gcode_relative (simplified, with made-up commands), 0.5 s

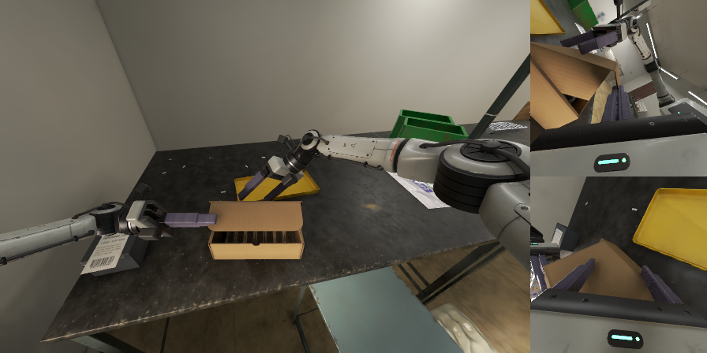R 595 31 117, -1 64 -77, 47 -67 -57, 110. L 444 131 183, 0 -100 0, -33 0 94, 2. Base. Head 0 37. Camera 157 0 531, 80 0 -60, 0 -100 0

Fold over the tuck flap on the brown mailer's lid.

T2 G91 G1 X12.2 Y0.1 Z-17.9 A0.1 B-25.4 C-0.1 S0.2
